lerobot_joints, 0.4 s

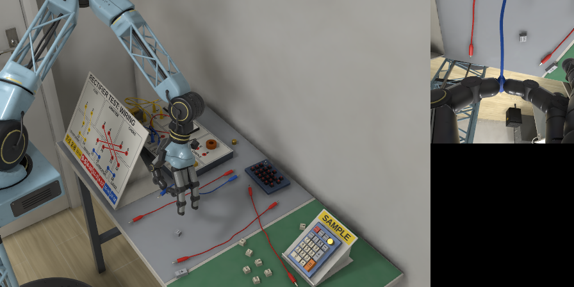R joints -27 56 -65 125 45 55 14, 441 -223 158, -35 -4 -94, 13 -99 0, 4, tips 0 -16 157, 30 95 176, 0 11 161, -30 94 177. Torso joints 580. Base. Camera -204 -1207 1358, 49 58 -65, 76 -64 1
{"j1.pos": -26.9, "j2.pos": 55.6, "j3.pos": -64.9, "j4.pos": 124.8, "j5.pos": 45.0, "j6.pos": 55.0, "j7.pos": 14.2, "grip.pos": 2, "thumb_x.pos": 0.0, "thumb_y.pos": -15.6, "thumb_z.pos": 156.9, "index_x.pos": 30.3, "index_y.pos": 94.7, "index_z.pos": 176.1, "middle_x.pos": 0.0, "middle_y.pos": 11.4, "middle_z.pos": 160.6, "ring_x.pos": -30.3, "ring_y.pos": 94.2, "ring_z.pos": 176.5, "t1.pos": 579.9, "forward.pos": 0.0, "left.pos": 0.0, "turn_left.pos": 0.0}

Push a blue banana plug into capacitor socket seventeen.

{"j1.pos": -26.1, "j2.pos": 49.7, "j3.pos": -66.5, "j4.pos": 116.2, "j5.pos": 40.9, "j6.pos": 60.9, "j7.pos": 10.0, "grip.pos": 0, "thumb_x.pos": 0.0, "thumb_y.pos": 4.4, "thumb_z.pos": 143.9, "index_x.pos": 30.3, "index_y.pos": 94.1, "index_z.pos": 175.9, "middle_x.pos": 0.0, "middle_y.pos": -18.6, "middle_z.pos": 139.6, "ring_x.pos": -30.3, "ring_y.pos": 94.3, "ring_z.pos": 176.5, "t1.pos": 580.3, "forward.pos": 0.0, "left.pos": 0.0, "turn_left.pos": 0.0}
